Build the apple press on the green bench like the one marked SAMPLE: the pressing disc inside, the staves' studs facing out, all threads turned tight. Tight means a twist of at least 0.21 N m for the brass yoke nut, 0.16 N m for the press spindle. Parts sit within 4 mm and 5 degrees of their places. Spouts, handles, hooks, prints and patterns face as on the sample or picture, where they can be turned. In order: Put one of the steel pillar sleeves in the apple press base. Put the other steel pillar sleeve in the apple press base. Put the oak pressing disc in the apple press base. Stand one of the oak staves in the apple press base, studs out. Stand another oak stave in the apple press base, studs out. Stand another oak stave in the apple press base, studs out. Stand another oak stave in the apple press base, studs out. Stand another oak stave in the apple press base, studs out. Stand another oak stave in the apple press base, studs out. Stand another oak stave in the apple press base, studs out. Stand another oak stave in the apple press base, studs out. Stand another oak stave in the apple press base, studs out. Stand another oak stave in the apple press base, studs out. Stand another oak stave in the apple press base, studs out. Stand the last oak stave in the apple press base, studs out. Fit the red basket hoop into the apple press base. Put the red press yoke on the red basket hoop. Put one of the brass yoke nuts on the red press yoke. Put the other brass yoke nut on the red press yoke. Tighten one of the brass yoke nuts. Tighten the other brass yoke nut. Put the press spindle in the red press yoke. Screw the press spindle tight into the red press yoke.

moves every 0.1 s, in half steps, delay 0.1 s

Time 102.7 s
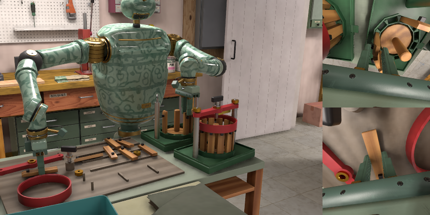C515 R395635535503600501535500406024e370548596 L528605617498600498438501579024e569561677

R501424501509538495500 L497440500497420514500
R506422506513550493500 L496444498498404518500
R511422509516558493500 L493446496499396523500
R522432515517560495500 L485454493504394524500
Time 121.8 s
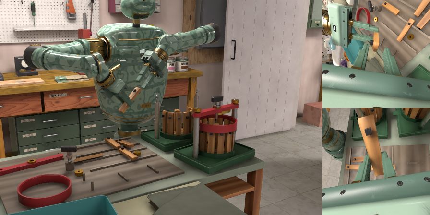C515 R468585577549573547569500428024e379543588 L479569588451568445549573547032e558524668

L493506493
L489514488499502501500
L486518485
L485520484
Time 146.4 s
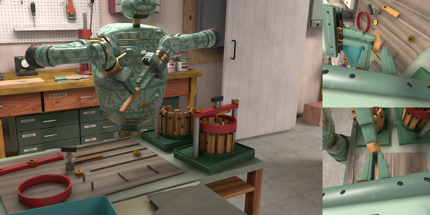C515 R473575582549573547570499428009e381543587 L478572585448567447548574546023e557530666

L485520487497500500500
L489514491
L492508494500500500477
hold
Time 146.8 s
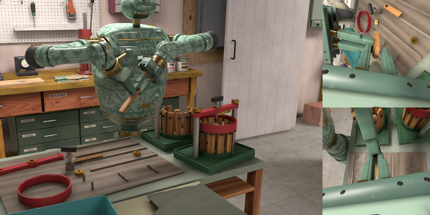C515 R473576582549574547570500428009e381543587 L475575583447566446548575545015e555532664

L497508500
hold
R501492504501500499518
hold
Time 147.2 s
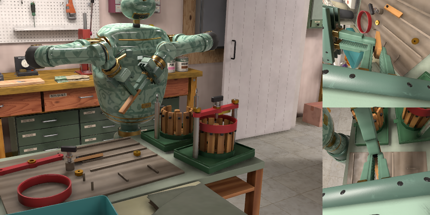C515 R473576582549574547570500428010e381543587 L475575583447566446548575545015e555533664

hold
R501500501501500499500
R499498501 L501498504499500499500
R494492497 L501496516496506493500
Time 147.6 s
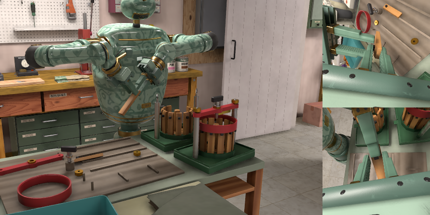C515 R473575582549573548570500428027e381543587 L475576583448566447548575546015e554533664

R489486491 L502496534493516481500
R479486487497500500500 L505496564490532466500
R469492482494502503504 L507496592486548450500
R459508483487506504500 L508492616485564440500
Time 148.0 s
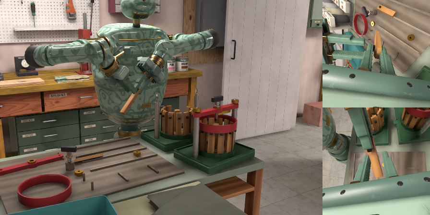C515 R469573579549574546569499428031e379542588 L476576595453574452572564528015e558526667

R452528487480506505500 L512490632485576435500
R447550490476508506500 L519490636486586433500
R446564493474510508500 L530488631492590436500
R448568494473510506500 L552482613496592440500
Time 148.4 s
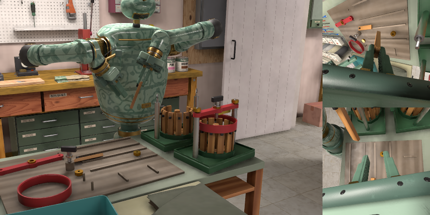C515 R459582577548582530565490425031e370543596 L480574621467588467593524472011e561515674

R448568494473510506500 L575476594500594445500
R448568494473510506500 L597470579506598451500
R445570494473510506500 L613466569510600455500
R445568494472510505500e459504550 L614472560514594462500
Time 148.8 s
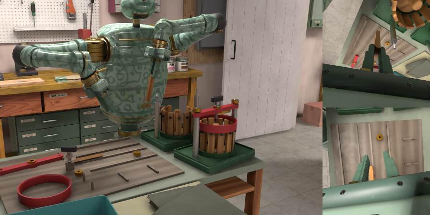C515 R450595575547588513561479423031e360543606 L496569637483597482565498424011e570512684

R445568494472510505500e463502551 L608488552516588468500
R448566494472512505500 L581522539513568476500
R445568494472512505500 L557558528512548483500
R445566494472510505500 L532596516507526490500
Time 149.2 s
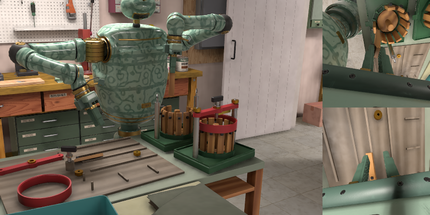C515 R438610574544589491555465424031e353543616 L515570646497600497514497401011e577518689

R446562493473510504500 L513618507503510497500
R452556496476510504500 L500618503
R459550498479508501500 L499604501e506586486
R469534499484506501500 L499576501
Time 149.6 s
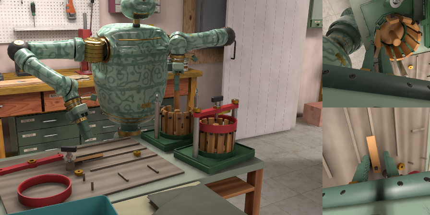C515 R428623572540587471551453428031e350542622 L518593648500600500506500400011e579535686

R482520498490502501500 L499548501
R492508500 L499520501
hold
R497500500
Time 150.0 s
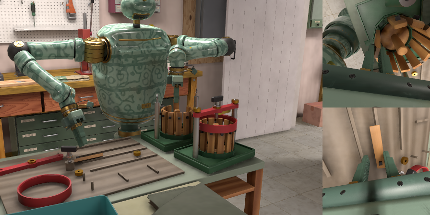C515 R425627572540585465550448430031e350543623 L518602648500600500506500400011e579541686

hold
R499500499499502501493
R497502494499504501500 L500500500501500501500
R493506487498506504500 L499502499
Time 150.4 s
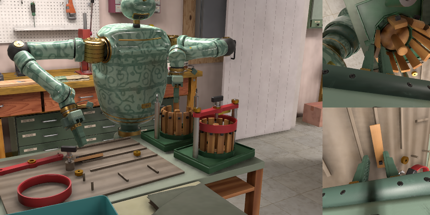C515 R424627572539585465550448430024e350543623 L518602648499600500506500400011e579541686

R489514477497510506500 L497504497503500503500
R487522471496514507500 L497506497503502503500
R491526470496512507500 L499508499503500503500
R495528472497508506500 L499510501
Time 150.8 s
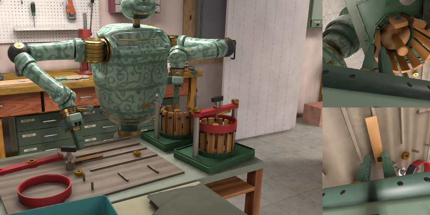C515 R422631567533586460546449427024e352545619 L517603647498600502505502400011e579542685

R501526480498504504500 L499514501
R503522489 L499518501
R504514493 L501520501
R504506496500500500476 L501520501
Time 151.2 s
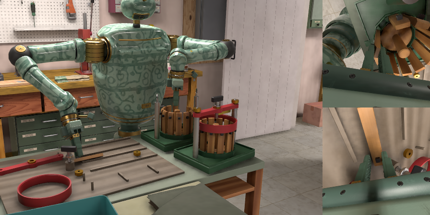C515 R422636563529586459545449427024e355547614 L517607647497600502506502400011e579545685

R501502499 L500516500
L499510501
hold
R500504500
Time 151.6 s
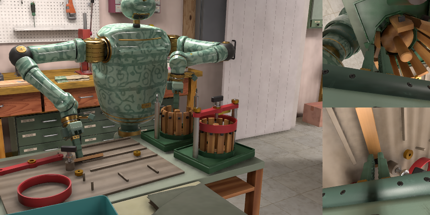C515 R423636563530586458545449427009e355547614 L517609647497600502506502400011e579546685

hold
hold
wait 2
L500506500500500500513
hold
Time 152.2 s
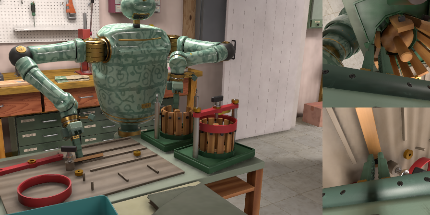C515 R423636563530586458545449427009e355547614 L517609647497600502506502400024e579547685

hold
hold
R500498500501502499500 L500494500
R501486501501504499500 L500484500
R507466502507512493500 L499464499499492501500
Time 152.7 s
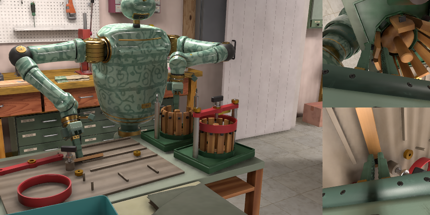C515 R423635562529586459544449426009e354546614 L517608647497600502506502400024e579546685

R515446505517524486500e488498519 L499444499496480504500
R525434509532540478500e494502517 L496428496493464510500
R536428515545558471500 L492420488491448514500
R545430518553570469500 L484426477491436520500
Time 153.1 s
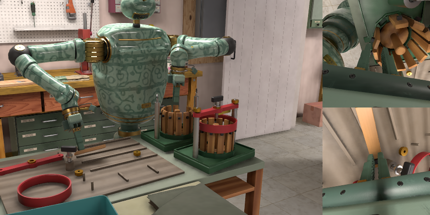C515 R428622564532589469514463408009e353546617 L516594646491600496530498405024e581536689

R549432520560578470500 L473438460492430524500
R550432521563582473500 L463454441492426527508e490484490
R549432520564582478500 L455468427495426530500
R550432518565582485500 L450474421498426532500
